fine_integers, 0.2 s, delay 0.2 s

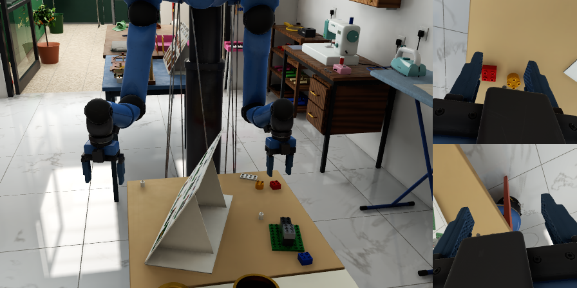R 591 -244 153, 0 0 -100, 0 -100 0, 94. L 392 310 108, 9 2 -100, 31 -95 1, 58. Base. Camera 1767 166 825, -91 -5 -41, -7 100 2
59056,-24416,15269,-31412,2,9,9400,39243,30974,10771,-30924,-4837,-1430,5835,0,0,0

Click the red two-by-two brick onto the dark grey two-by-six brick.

59076,-24411,15248,-31417,1,2,9400,32560,30517,8143,-30857,-5807,-194,5835,22,-1,-4
